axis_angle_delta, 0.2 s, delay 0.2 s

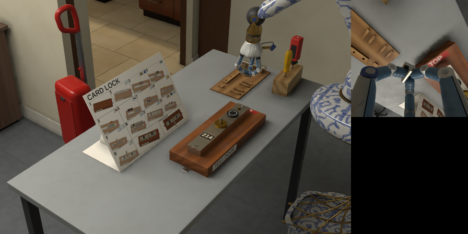R 471 181 153, 2 3 -100, -31 95 2, 7, tips 0 -15 132, 9 5 132, -8 5 131. Base. Camera -377 1779 1151, 50 -66 -56, -79 -61 0

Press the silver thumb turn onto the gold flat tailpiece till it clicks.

position: -3.7 10.0 -1.9; rotation: 0.08 -0.01 -1.00 13.9; gripper: 0.0; thumb: 0.0 0.5 -0.3; index: 0.0 -0.5 -0.2; middle: 0.0 -0.6 -0.2
